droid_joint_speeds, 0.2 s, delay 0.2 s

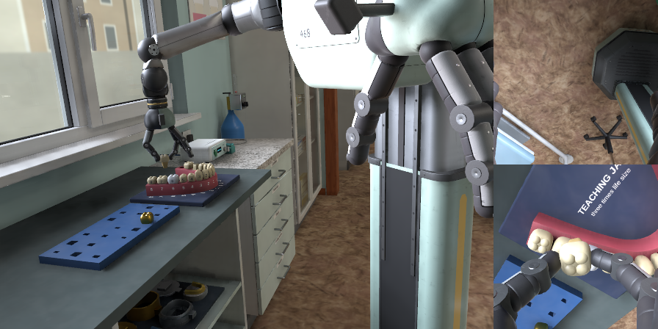R joints 79 101 -96 104 -74 -2 -82, 308 -596 132, 0 0 -100, -100 9 0, 22, tips 0 -21 145, 23 84 143, 0 19 146, -23 79 145. L joints 2 130 -9 130 -58 26 -136, 353 433 313, 0 0 -100, 0 -100 0, 126, tips 0 76 145, 23 -74 147, 0 -74 147, -23 -74 147. Torso joints 784. Base. Camera 613 668 403, -41 -88 -24, -90 43 -7

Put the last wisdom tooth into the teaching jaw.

[-0.23, 0.16, 0.08, -0.47, 0.11, 0.19, -1.52, 0.94, 0.000, 0.000, 0.000, 0.000, 0.000, 0.000, 0.000, 0.000, 0.000, 0.000, 0.000, 0.000, -0.02, 0.00, 0.01, -0.01, 0.00, 0.00, 0.00, 0.00, 0.000, 0.000, 0.000, 0.000, 0.000, 0.000, 0.000, 0.000, 0.000, 0.000, 0.000, 0.000, 0.000, 0.000, 0.000, 0.00]
